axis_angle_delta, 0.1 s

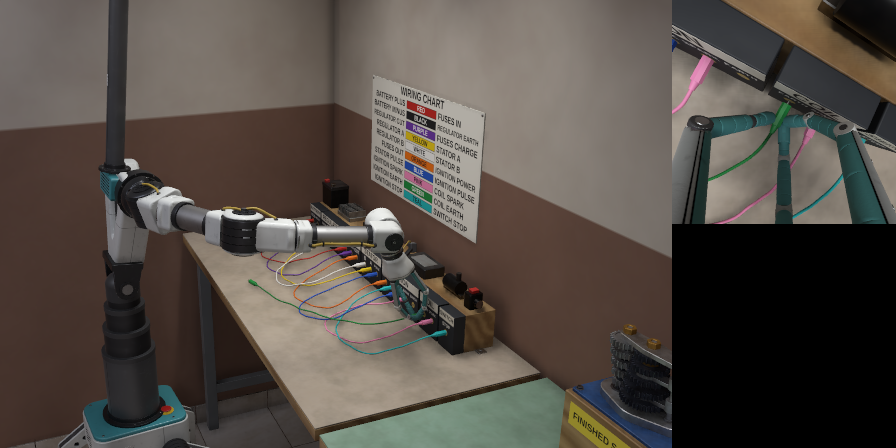R 635 -642 54, 35 -4 -93, -11 -99 0, 4, tips 0 -18 198, 5 2 200, -2 1 198. Base. Camera -429 -2183 997, 44 83 -34, 88 -47 0

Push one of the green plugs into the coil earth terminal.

position: 0.1 -0.1 -0.2; rotation: -0.13 -0.99 0.00 4.4; gripper: 3.3; thumb: 0.0 2.4 -0.9; index: -3.4 -1.9 -2.0; middle: 3.1 -1.8 -1.9
base: 0.0 0.0 0.0
